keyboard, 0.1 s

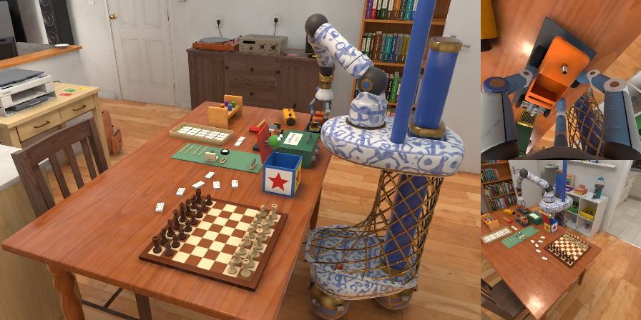R 430 686 1841, 0 100 1, 94 0 -34, 63, tips 0 -48 147, 30 19 145, -31 18 145. Base. Camera 760, 0 46 89, 100 0 0

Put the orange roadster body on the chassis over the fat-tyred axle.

> r1 x15
